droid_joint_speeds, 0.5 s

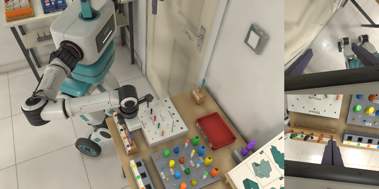R joints 130 71 -120 103 -76 95 -12, 417 -398 112, 0 0 -100, 66 -75 0, 1. L joints -8 125 43 109 -45 103 -139, 316 307 285, 0 0 -100, 0 -100 0, 128. Torso joints 270. Base. Camera 618 -839 988, -20 59 -78, 95 33 0

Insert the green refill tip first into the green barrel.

[0.00, -0.06, 0.02, -0.04, 0.03, 0.02, 0.01, 0.85, 0.00, 0.00, 0.00, 0.00, 0.00, 0.00, 0.00, 0.00, 0.000, 0.000, 0.000, 0.000]
